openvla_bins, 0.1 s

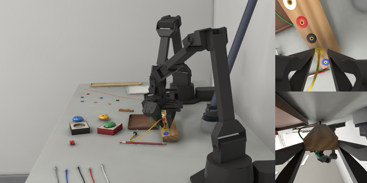R 109 63 1615, 5 41 -91, 99 -16 -2, 60. L 105 128 1441, 17 88 44, 87 8 -48, 28. Camera 527, -2 -97 -24

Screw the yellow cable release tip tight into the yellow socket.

128 128 128 128 128 128 214 128 128 128 128 128 128 107
